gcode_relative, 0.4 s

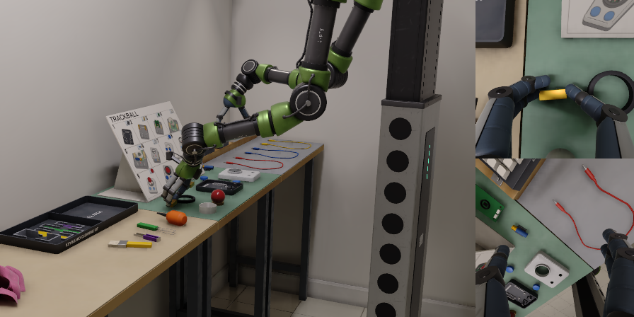R 625 -257 954, 5 1 -100, -57 -82 -4, 126, tips 0 -75 146, 12 74 147, -12 74 147. L 520 313 828, 45 13 -88, 7 -99 -12, 27, tips 0 23 144, 12 -14 144, -12 -27 147. Base. Camera -529 1839 1379, 46 -86 -22, -88 -48 2

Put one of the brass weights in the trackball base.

T2 G91 G1 X-5.4 Y-63.2 Z20.2 A0.1 B0.1 C-28.6 S15.7
T2 M100 (thumb) 0.0 3.6 0.9
T2 M100 (index) 0.0 -3.0 1.1
T2 M100 (middle) 0.0 -4.6 2.1
